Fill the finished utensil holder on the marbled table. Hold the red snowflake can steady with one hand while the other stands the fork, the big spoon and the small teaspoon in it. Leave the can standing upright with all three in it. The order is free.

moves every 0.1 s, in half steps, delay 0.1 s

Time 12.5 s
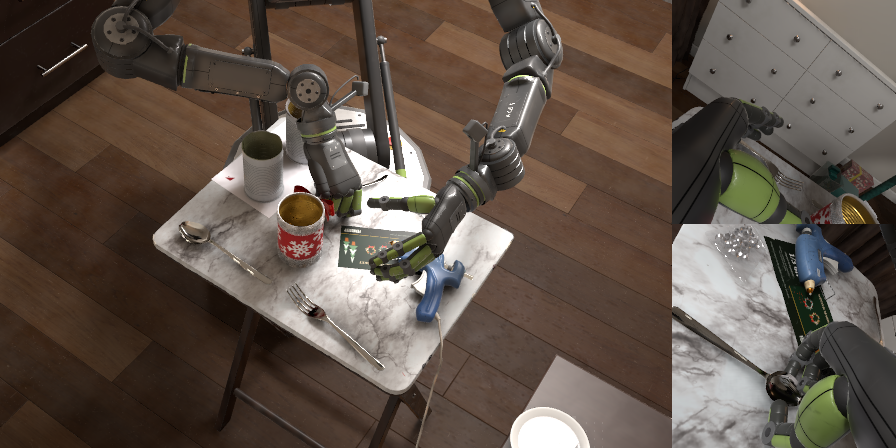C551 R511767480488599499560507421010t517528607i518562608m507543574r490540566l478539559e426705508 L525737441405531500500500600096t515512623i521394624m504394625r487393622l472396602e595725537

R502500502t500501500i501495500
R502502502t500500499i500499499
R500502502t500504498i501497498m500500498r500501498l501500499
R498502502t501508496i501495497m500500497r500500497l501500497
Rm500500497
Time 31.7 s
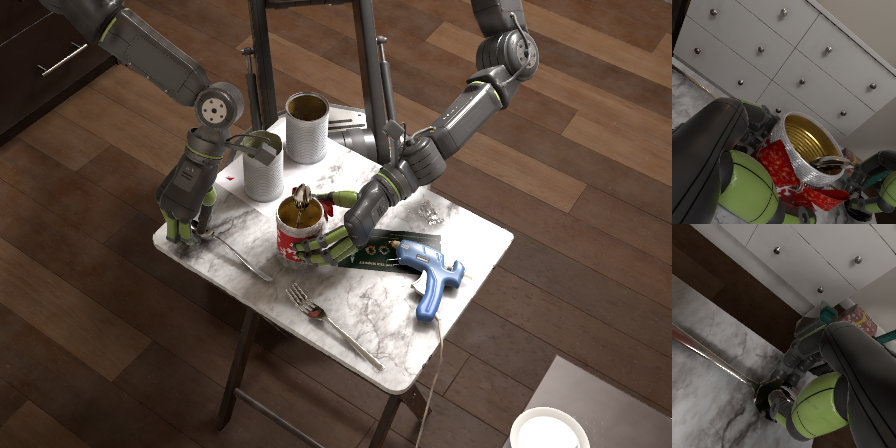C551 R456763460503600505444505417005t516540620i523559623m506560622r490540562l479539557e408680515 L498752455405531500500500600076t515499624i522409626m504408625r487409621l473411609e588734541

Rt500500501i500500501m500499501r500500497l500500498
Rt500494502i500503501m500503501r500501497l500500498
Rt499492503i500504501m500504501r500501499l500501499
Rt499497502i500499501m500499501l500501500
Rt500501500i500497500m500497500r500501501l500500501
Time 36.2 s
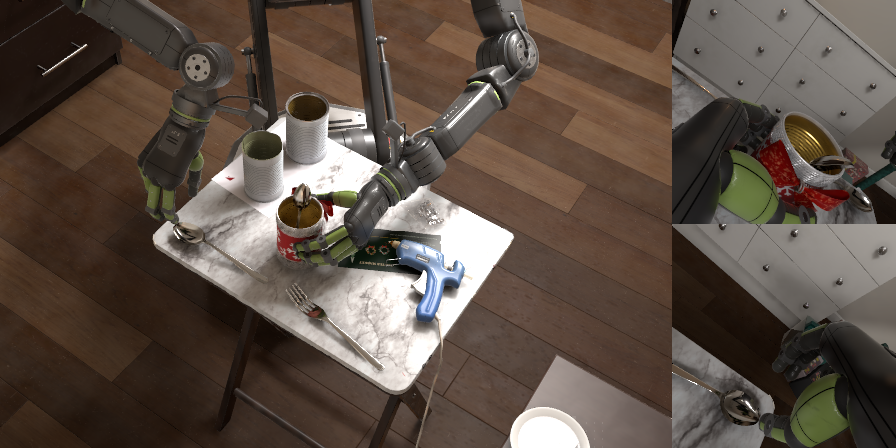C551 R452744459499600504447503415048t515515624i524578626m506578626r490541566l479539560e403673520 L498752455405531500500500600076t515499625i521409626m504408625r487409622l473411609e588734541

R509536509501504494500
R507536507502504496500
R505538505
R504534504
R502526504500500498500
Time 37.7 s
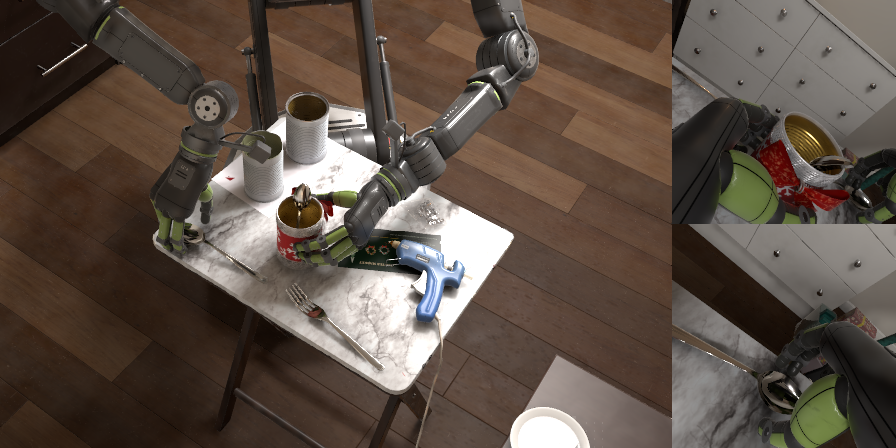C551 R453762460502600504446505416052t515514624i523581625m506580626r490541566l479539560e406681517 L498752455405531500500500600076t515499625i521409626m504408625r487409622l473411609e588734541

R502500502
hold
Rt500507500i500494500m500494500 Lt499490500
Rt500513500i500488500m500488500
Ri500488500m500488500
Rt500510500i500488500m500489500
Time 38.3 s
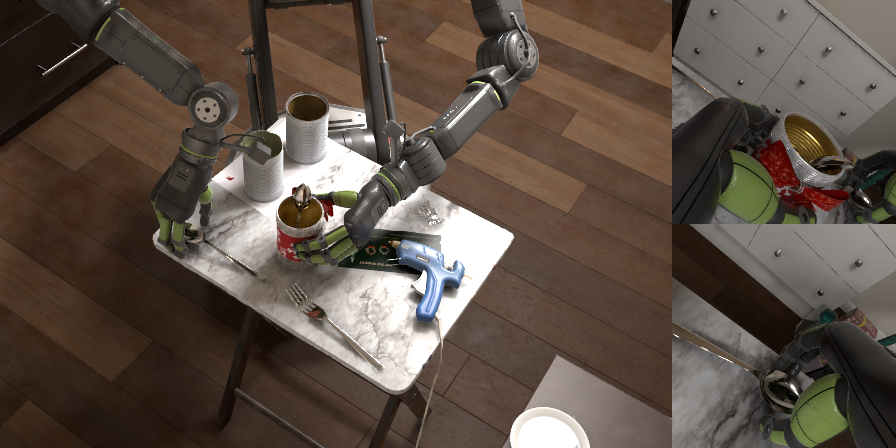C551 R454763460503600504446505416036t515522624i523573625m506572626r490541566l479539560e406681517 L498752455405531500500500600076t515499624i521409626m504408625r487409622l473411609e588734542

Rt500496500i500495500m500501499
Rt500498500m500500499
Rt500506498i500497499m500495498r500500499l500500499
Rt501512498i500496499m500492499r500500497l500500497
Rt500504500i500498500m500496500r499500500l499500500
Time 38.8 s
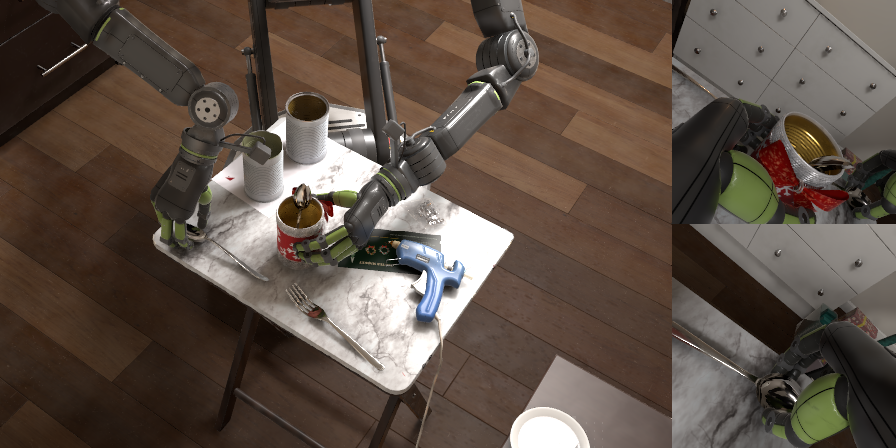C551 R454763460503600504446505416022t515527623i523564625m506565624r490541566l479539559e406681517 L498752455405531500500500600076t515499624i521409626m504408625r487409622l473411609e588734541

Rt500498501i500501501m500502501l500500501
Rt500503499i500498499m500499499r499500500l500500501
Rt501514496i499492498m499493498r500500497l501500497
Rt502518495i499490497m499491497l501500497
Rt501514496r500500497
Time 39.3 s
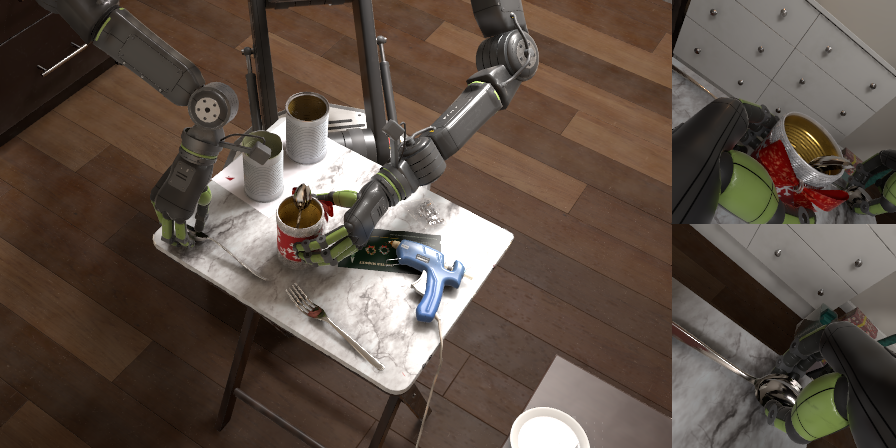C551 R454763460503600504446505416013t516533623i523561624m506562624r490540565l479539559e406681517 L498752455405531500500500600076t515499624i521409626m504408625r487409622l473411609e588734541

Rt500506498m500496499r500500497l501501498 Lt501490501m499502500
Rt500500501i500499500m500499500l501500498
Rt500497502i500500501m500500501r500500497l500500498
Rt500496502r500501497l500500498
Rm501500501
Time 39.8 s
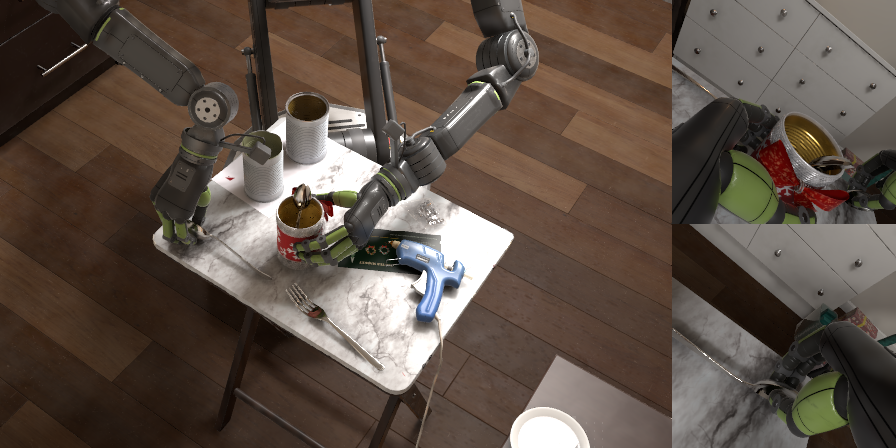C551 R454763460503600504446505416002t516540622i523557624m506557623r490540560l479540554e406681517 L498752455405531500500500600076t515499625i521409626m503408625r487409622l473411609e588734541

Ri500499500r500502499l500501499
R500496502t500506498i500496499m500496499r500501500l500501500
R500494502t499500502i501498501m500498501r500499508l500499506
Rm500498501
Rt500499500i500501500m500501500r500499506
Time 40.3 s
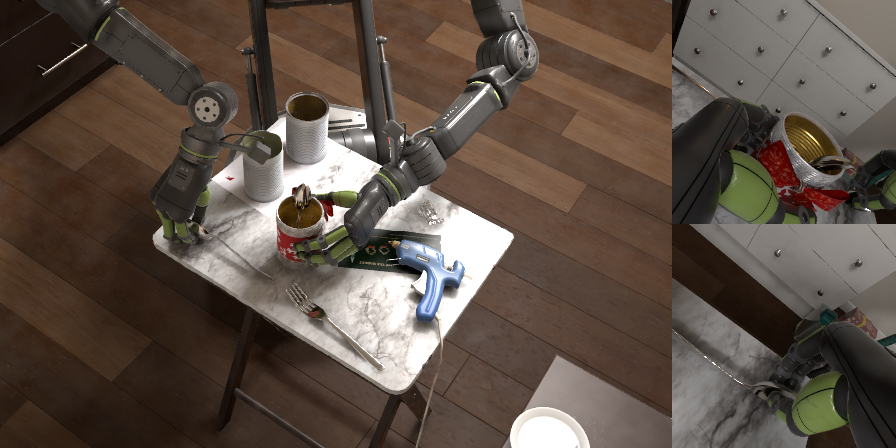C551 R453762460503600504446505416002t516538624i524555625m506555625r490541562l478539556e406681517 L498752455405531500500500600076t515499625i521409626m503408625r487409622l473411609e588734542

R502498502t501510496i499496498m500495498r500500499l501500500
Rt502519493i498491497m499491496r500500497l501501497
Ri498490497m499490496
R500496502r500500497
Rr500500497l500500498
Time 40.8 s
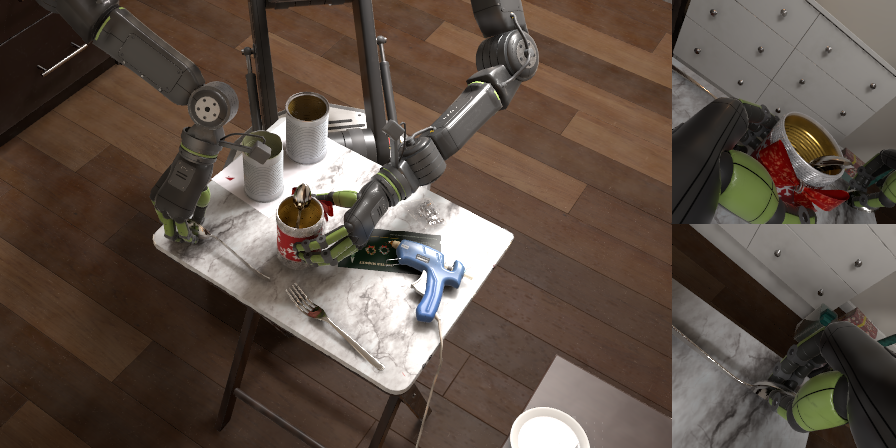C551 R454762460503600504446505416000t516541623i523554625m506553624r490540563l479540556e406681517 L498752455405531500500500600076t515499625i521409626m503408625r487409622l473411609e588734542

Rl500500498
Rr500500497l500501498
hold
Rr500501497l500501498
hold
R500492502
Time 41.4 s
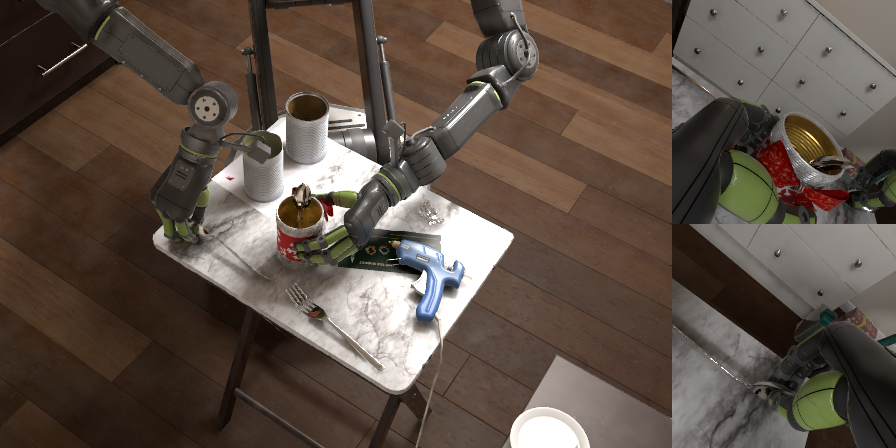C551 R453762460503600504446505416000t516541623i523553625m506553624r490540559l478541553e406681517 L498752455405531500500500600076t515499625i521409626m503408625r487409622l473411609e588734542

R502478502500498502500t501516493r500501499l500501498
R502456502500496504500
R502424502499496506500
R502400502499494508500r499501499
R504390500499492510500 Lt499490500m501502499
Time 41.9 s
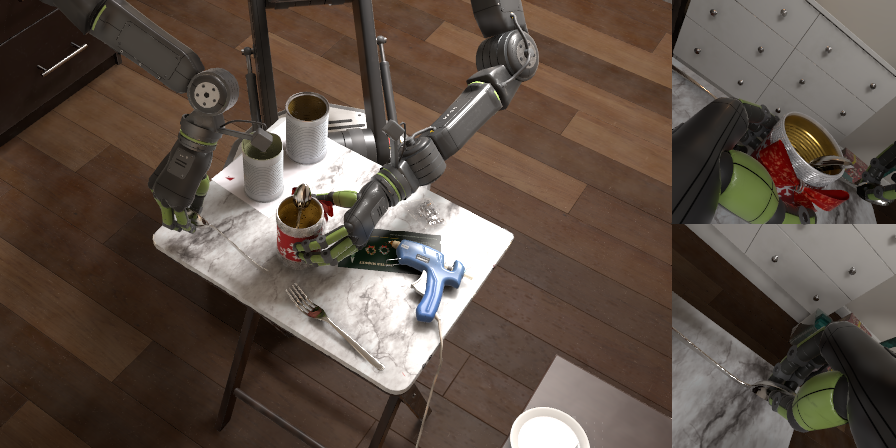C551 R453753460500600504448503415000t515541623i523554625m506553624r490542557l478542551e404677518 L498752455405531500500500600076t515499625i521409626m503408625r487409622l473411609e588734542

R506390499501490512500
R508392499502488514500
R512394497500486516500e510454499
R515396494499482522500e519448494
R519404492499478526500
